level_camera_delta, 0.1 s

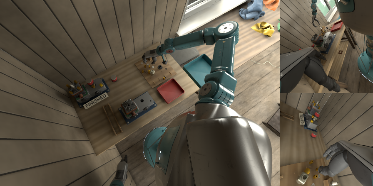R 44 821 545, -4 100 2, -96 -4 28, 34, tips 15 22 124, 23 72 126, 6 71 125. L -104 820 -132, 0 100 0, -4 0 -100, 64, tips 15 7 124, 15 -100 125, 7 -44 75. Base. Camera 993, -3 94 35, 100 3 0

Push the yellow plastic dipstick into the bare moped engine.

R526510564501518501499t500500500i500500500m500500500 L500500500500500500501t500500500i500499500m500500500 B500500500
